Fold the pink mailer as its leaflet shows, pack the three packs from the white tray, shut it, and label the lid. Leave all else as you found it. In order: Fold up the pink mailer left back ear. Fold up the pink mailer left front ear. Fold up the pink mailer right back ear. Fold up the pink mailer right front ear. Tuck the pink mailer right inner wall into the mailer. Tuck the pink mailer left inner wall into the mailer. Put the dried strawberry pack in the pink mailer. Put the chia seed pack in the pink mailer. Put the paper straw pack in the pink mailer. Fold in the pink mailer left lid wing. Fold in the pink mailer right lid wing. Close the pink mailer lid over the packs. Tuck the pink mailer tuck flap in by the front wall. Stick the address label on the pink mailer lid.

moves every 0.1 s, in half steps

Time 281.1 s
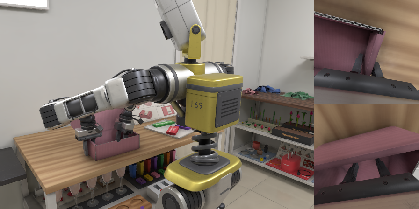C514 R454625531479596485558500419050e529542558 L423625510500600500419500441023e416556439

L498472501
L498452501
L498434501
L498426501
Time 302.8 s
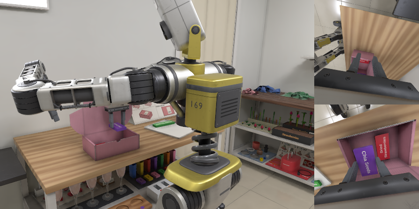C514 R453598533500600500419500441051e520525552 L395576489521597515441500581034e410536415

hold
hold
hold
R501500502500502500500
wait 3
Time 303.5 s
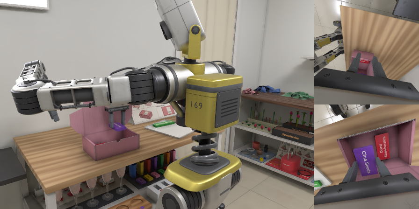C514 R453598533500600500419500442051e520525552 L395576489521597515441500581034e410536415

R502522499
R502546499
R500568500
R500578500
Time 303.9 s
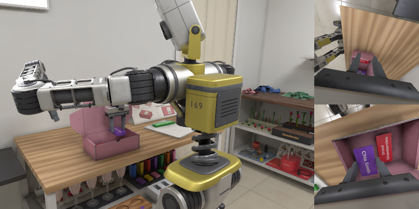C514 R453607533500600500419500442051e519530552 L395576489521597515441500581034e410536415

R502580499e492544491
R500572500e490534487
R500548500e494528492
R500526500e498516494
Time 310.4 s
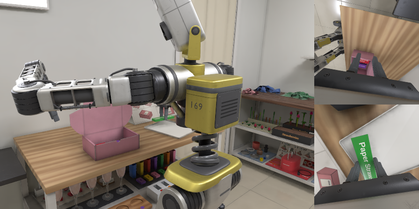C514 R514612618500600500555500416039e565536570 L395576489521597515441500581034e410537415

R473426448
R465452424
R461478410499498498500
R460488406
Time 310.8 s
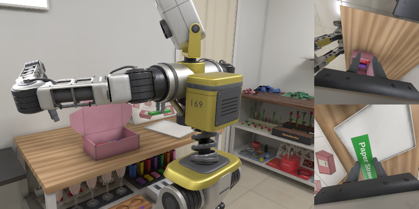C514 R507600603500600501556500417039e570528571 L395576489521597515441500581034e410535415

R460496402e497488499
R460496402e487486499
R460496402e482488499
R458494403498498501500e476494500
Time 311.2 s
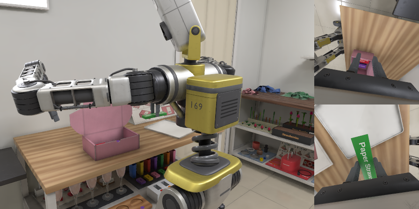C514 R499599582500600501556500417039e567525570 L395576489521597515441500581034e410536415

R458496403e467496499
R460498402e457492497
R458496403
R459494404500498500500
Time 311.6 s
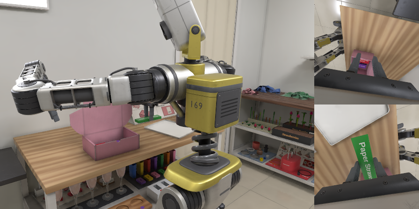C514 R490598561500600500557500418039e559524570 L395576489521597515441500581034e410536415

R453496407
R445498413
R433502420e418500476
R424502430e412498468
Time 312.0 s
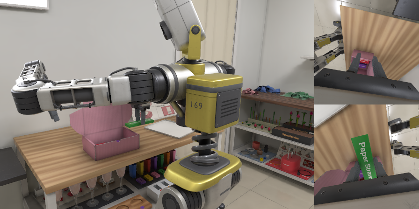C514 R480598544500600500558500418039e543524566 L395576489521597515441500581034e410536415

R417504438
R412504442498498501500
R411504445
R416506447
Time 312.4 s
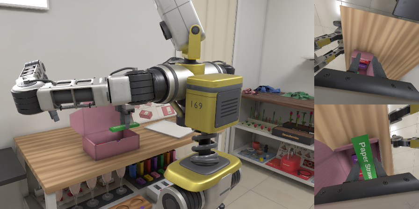C514 R460599529501600500558499419039e524526556 L395576489521597515441500581034e410536415

R433504457
R455502471e461504465
R477500486e478496479
R489502496
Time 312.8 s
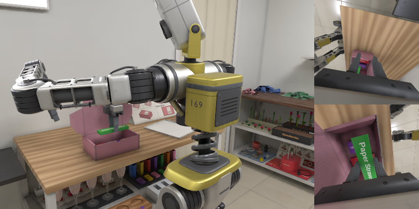C514 R449599522500600500558499419039e515528548 L395576489521597515441500581034e410536415

hold
hold
hold
hold
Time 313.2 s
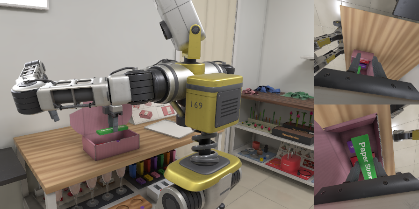C514 R449600522500600500558500419039e515528548 L395576489521597515441500581034e410536415

R493514509500500500490
R487534516
R487556516
R490568513
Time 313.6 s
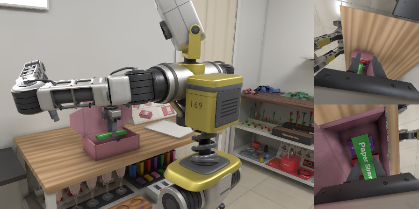C514 R447608525500600499558499419037e513533546 L395576489521597515441500581034e410536415

R496568506
R498560501501500502490
R500540500
R500522500
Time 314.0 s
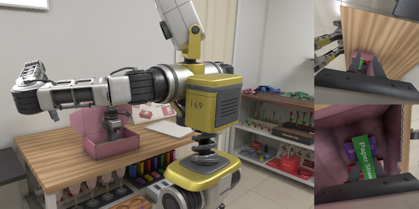C514 R446619525500600500558500419036e512540544 L395576489521597515441500581034e410536415

R500510500
R500504500500500500516
hold
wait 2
R500498500
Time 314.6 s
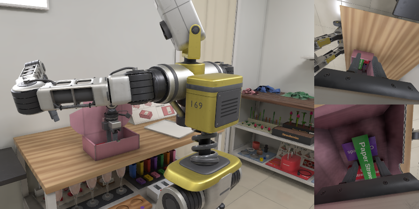C514 R446620525500600500558500419052e512541544 L395576489521597515441500581034e410536415

R500496500
R500486500
R503456497e499468507
R506424493e504446514
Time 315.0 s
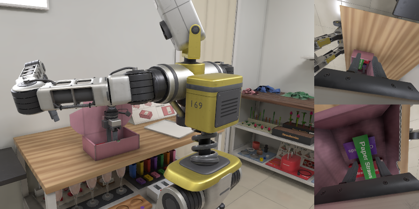C514 R447616525500600500559500419052e513538545 L395576490521597515441500581034e410536415

R509402496
R511392500
R511388506499500498500
R510388509 L501498502
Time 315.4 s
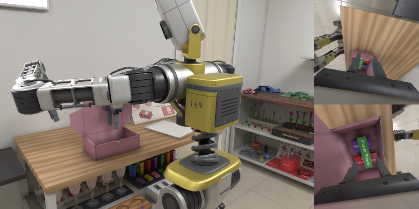C514 R449593525500600500558500419052e516525549 L395576489521597515441500581034e410536415

R509388511e515436504 L503498516
R511388510 L508496534
R511390510 L511494550
R508390514499500498482 L513494560
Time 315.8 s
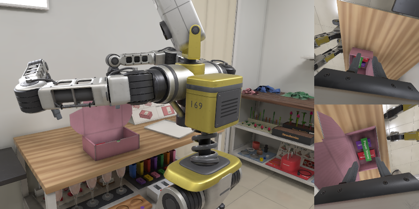C514 R451569527500600500559500419052e520513550 L396575496521596515441500581034e410536421

R502396525 L512494564498500501500
R493408540e502460484 L513492566
R474446566e486480478 L515492565
R457482582e465506469 L513494562500500500500
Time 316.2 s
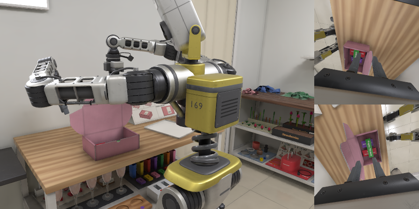C514 R450551534501600499559499419034e519505547 L399574508521597514441501581034e411535435

R459504572e462518468 L509496551
R470508552e470514471 L506498534
R484506529 L504496515
L502498506
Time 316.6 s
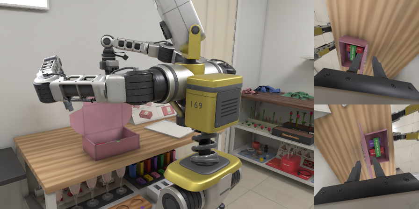C514 R443551548501600499559498419034e513508541 L401573518521597514441501581034e412534443

R497502503
hold
hold
hold
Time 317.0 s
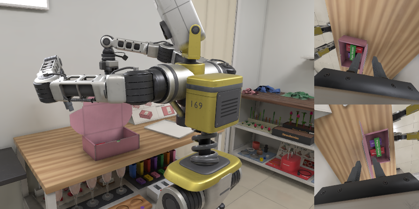C514 R442551548501600499559499419034e512508541 L401573518521597514441501581034e412534443

R500532500 L506528504
R500560500 L510554509
R501558502 L511554510
R500534500 L509534507
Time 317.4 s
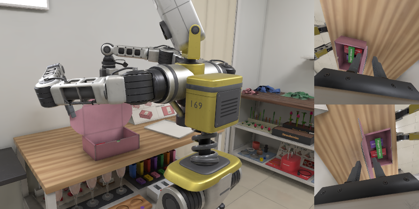C514 R442561548501600499558499419034e513513544 L403582519521597514441501581034e413538443

R500516500 L505518502
R500508500500498500466 L502508499500500500466
L500504500
R500502500 L500502500
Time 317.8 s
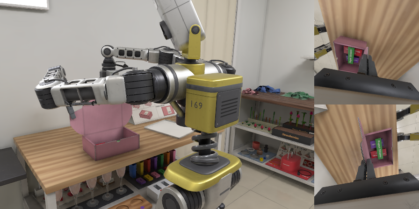C514 R442562548501600499559499419002e514514544 L403584520521597514441501581002e413540443

R501500497503500503500 L500502500
R501498497510500509500
R504500494519500514500
R505500491526500519500e538472527
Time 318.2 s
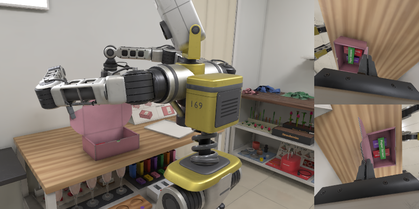C514 R443562547493599510559512420002e517512547 L403584519521597514441501581002e413540443

R505500491529500522500
R505502491531500521500
R505502491531500521500
R506504493531500521500
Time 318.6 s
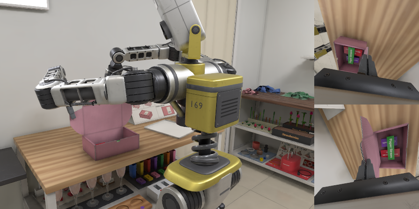C514 R444563546480594529555535424002e524507551 L403584519521597515441501581002e413540443

R506504493531500521500
R506506493531500521500
R506506493531500521500e502478490
R504506494531500521500
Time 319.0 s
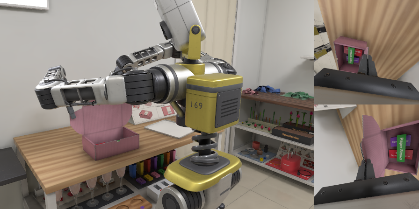C514 R446564544463578550546562437002e526502551 L403584520521597515441500581002e413540443

R504508494531500521500
R504508494531500521500
R504508494528500520500
R502508495524500516540
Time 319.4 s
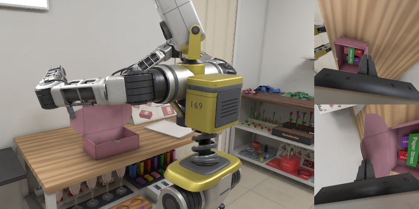C514 R447566542452559565535581452003e523501548 L403584520521597515441500581002e413540443

R499502498507500506540
R500498500491500493540
R501492502480500485527
R501484497478500483500e518486507
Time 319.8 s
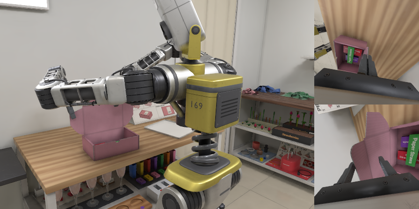C514 R447565542456566561539575447070e524501549 L403584520521597514441501581002e413540443

R510468487478500485500e519476503
R517454479478500485464
R525458487476500484500
R531472506470498485500
